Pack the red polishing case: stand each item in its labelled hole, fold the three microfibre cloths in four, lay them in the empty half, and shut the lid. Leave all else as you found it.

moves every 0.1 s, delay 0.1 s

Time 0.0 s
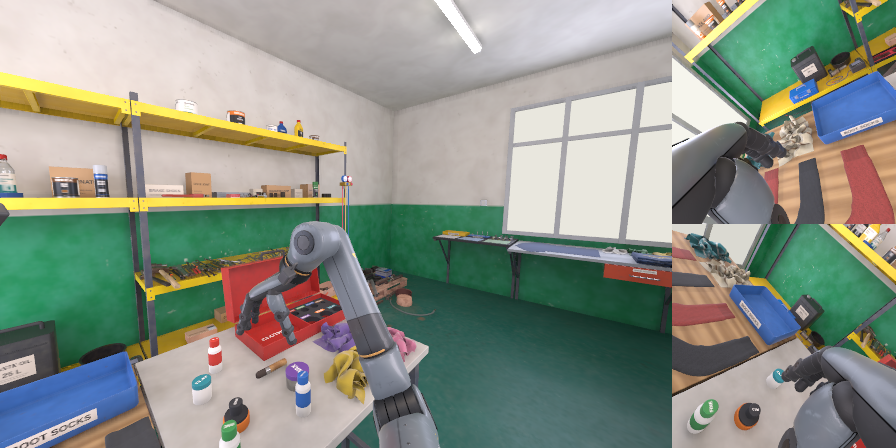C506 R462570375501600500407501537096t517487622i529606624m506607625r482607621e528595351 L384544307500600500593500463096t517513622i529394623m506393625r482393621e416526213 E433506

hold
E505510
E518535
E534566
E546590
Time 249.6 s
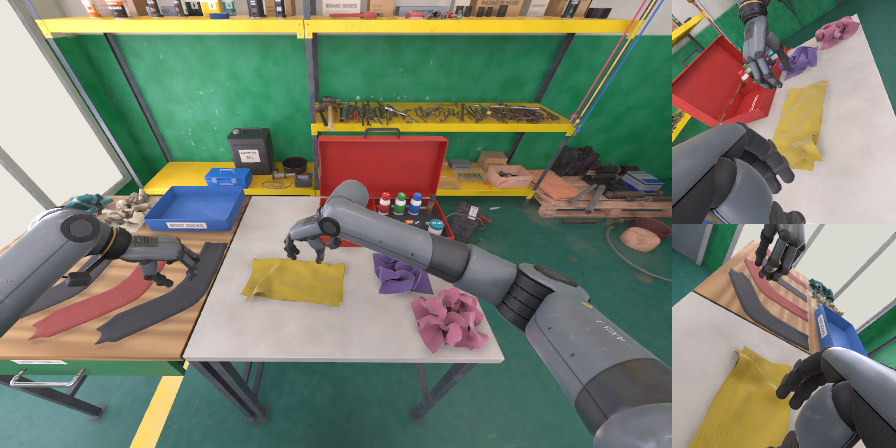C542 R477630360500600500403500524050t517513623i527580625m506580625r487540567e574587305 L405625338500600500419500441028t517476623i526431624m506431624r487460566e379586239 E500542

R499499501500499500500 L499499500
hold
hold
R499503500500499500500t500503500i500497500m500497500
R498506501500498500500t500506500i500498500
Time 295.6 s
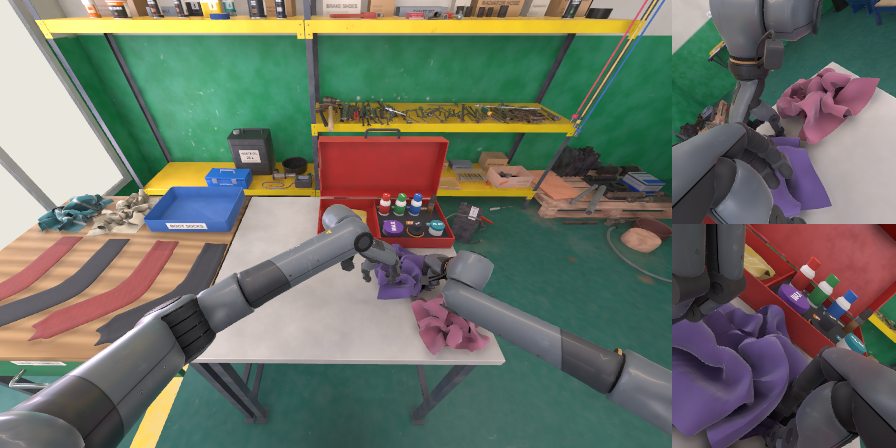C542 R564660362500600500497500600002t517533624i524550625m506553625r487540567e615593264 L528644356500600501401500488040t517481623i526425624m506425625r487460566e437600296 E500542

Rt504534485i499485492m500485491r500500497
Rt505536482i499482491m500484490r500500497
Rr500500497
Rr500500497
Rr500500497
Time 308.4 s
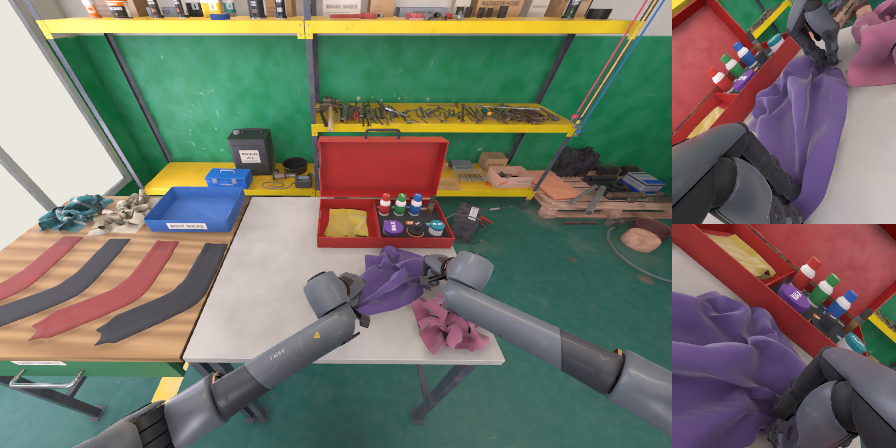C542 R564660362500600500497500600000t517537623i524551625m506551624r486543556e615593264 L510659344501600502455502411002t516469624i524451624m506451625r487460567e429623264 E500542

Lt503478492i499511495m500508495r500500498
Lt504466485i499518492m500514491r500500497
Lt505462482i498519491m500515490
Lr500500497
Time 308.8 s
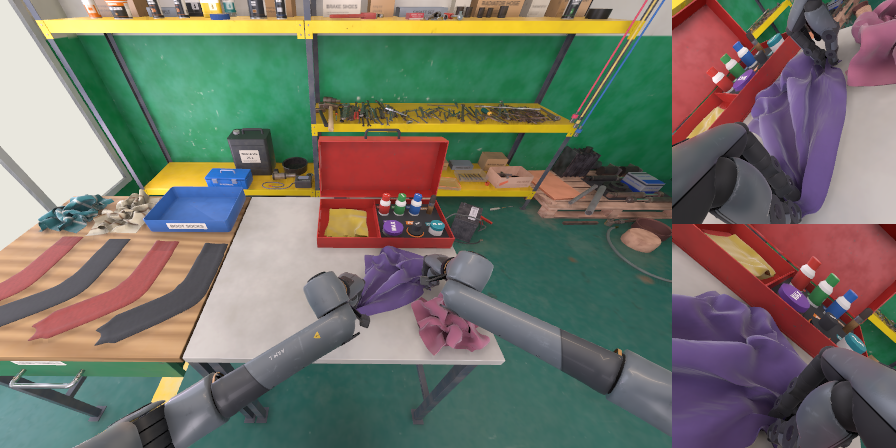C542 R564660362500600500497500600000t517537623i524551625m506551624r486543556e615593264 L510659344501600502455502411000t516466624i524453624m506455623r487460564e429623264 E500542

Lr500500497
Lr500500497
Lr500500497
Lr500500497
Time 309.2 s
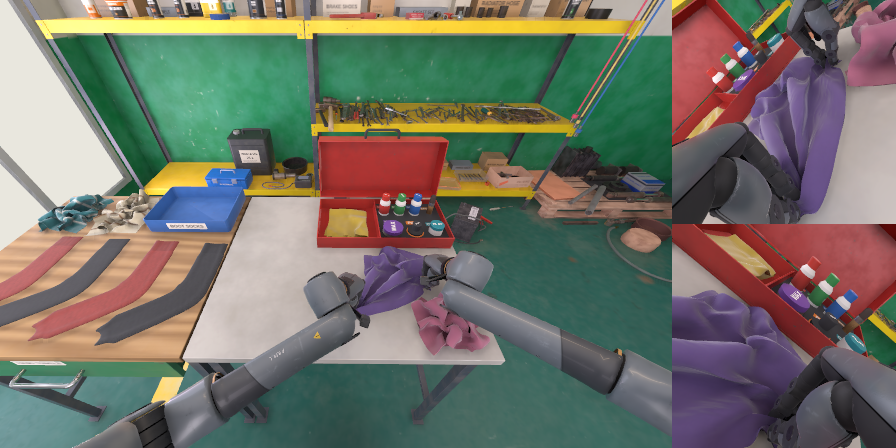C542 R564660362500600500497500600000t517537623i524551625m506551624r486543556e615593264 L510659344501600502455502411000t516466624i524452624m506455623r487460561e429623264 E500542

hold
Lr500499498
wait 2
Lr500499499
hold
Lr500499499
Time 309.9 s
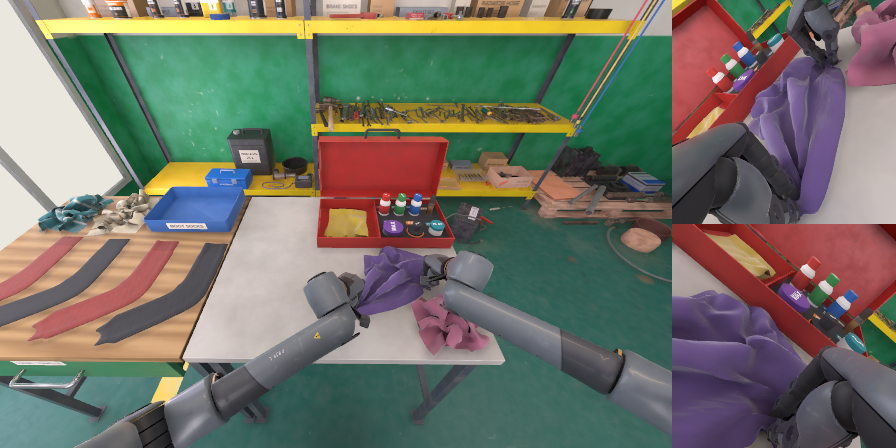C542 R564660362500600500497500600000t517537623i524551625m506551624r486543556e615593264 L510659344501600502455502411000t516466624i524452624m506455622r486457556e429623264 E500542

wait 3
R500501500 L499502501
R500499500 L498500501
R499496499 L497496501
R498491499 L497492501
R497487499500499500500 L497487501500501500500
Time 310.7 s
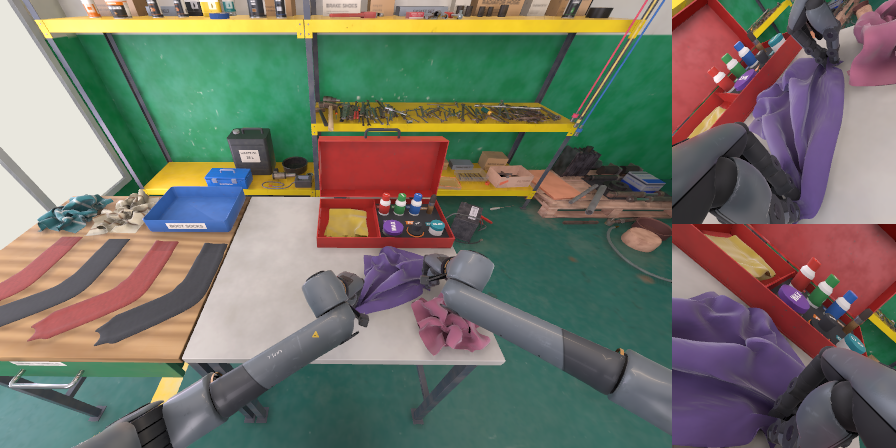C542 R564658361501600500497500600000t517537623i524551625m506551624r486543556e615592263 L509657344501600502455502411000t516465623i524452624m506455622r486457556e429623263 E500542

R496483498e505489502 L496484502
R496480498500498500500 L495481503500501500500
R496478498i498480490 L494478503499501500500
R495476497500498500500 L493476502499502500500
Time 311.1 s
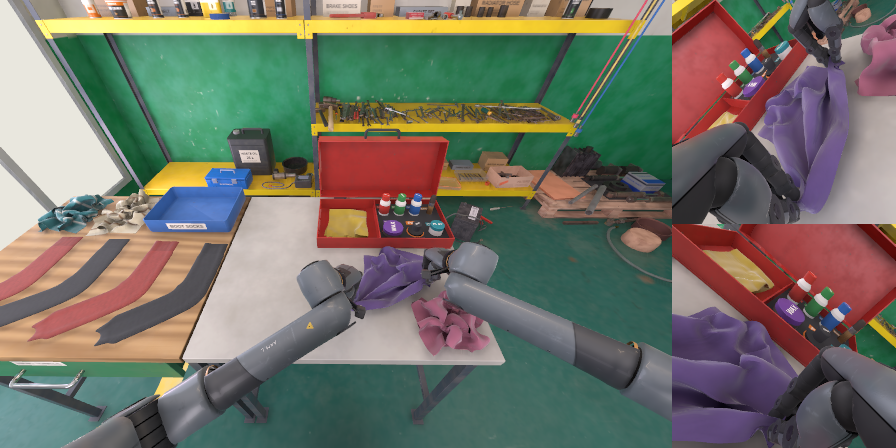C542 R562648360500600500494500600000t517537623i524551625m506551624r486543556e618588264 L506648345501600501453501412000t515465623i524452624m506455622r486457556e427621266 E500542

R494474497500498500500 L493475502
R494474497500498500500 L493474503500501501500
R493474497500497501500 L492474503499502501500e494493512
R493474497499497501500 L491475503
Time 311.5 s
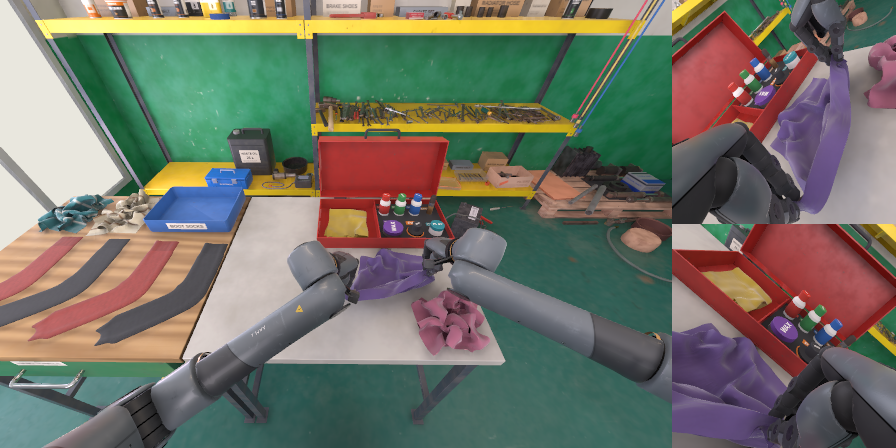C542 R560638359500600500491500600000t518537623i524551625m506551624r486543556e620583264 L503638346500600501451501413000t515465623i524452624m506455622r486457556e425619270 E500542

R491474497499497500500 L490475502500502500500
R489475496500497500500 L488475501500502500500
R488476495500497500500 L487476500
R487477496500496500500 L486477500499501500500
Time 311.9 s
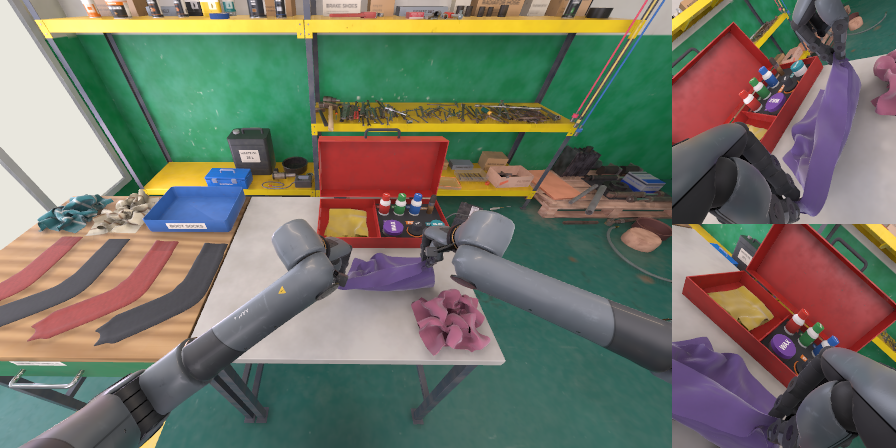C542 R555627357500600500486500599000t518537623i524551625m506551624r486543556e621578266 L498627346500600500449501414000t515465623i524451624m506455622r486457556e422616272 E500542

R486478496500496500500e501488507 L485478500499502501500
R485478495500496500500e500490507 L484478499
R485478495499496500500 L484478499500501500500
R484478495500495500500 L484479499500502500500
